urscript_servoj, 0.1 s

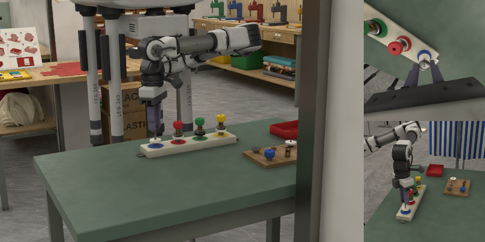R joints -29 107 83 118 72 88 -133, 593 -223 90, 1 0 -100, 68 -73 1, 29. Torso joints 575. Base. Camera 1895 -846 500, -84 46 -27, 49 87 -3
servoj([-0.5109, 1.8699, 1.4492, 2.0633, 1.2577, 1.5317, -2.3135])
rq_move(189)
set_torso([0.575])
set_base([0.000, 0.000, 0.0000])

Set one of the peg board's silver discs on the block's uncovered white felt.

servoj([-0.5095, 1.8606, 1.4673, 2.0703, 1.2750, 1.5191, -2.3178])
rq_move(209)
